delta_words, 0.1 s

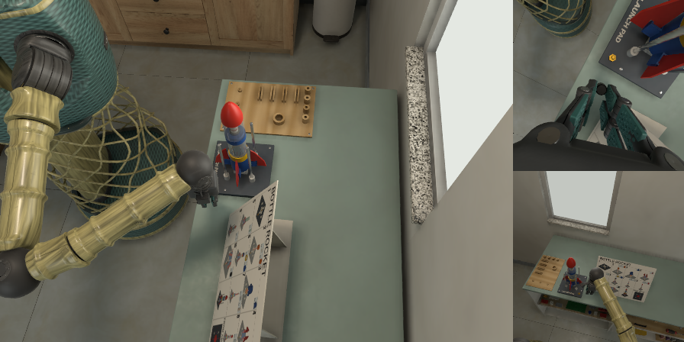R -206 1141 525, -2 99 12, 100 1 10, 17. Base. Camera 1236, -5 88 47, 100 6 0

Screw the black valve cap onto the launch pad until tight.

R right 7 up 4 away 40 tipaway 1 ccw 10 close 5 B500500500
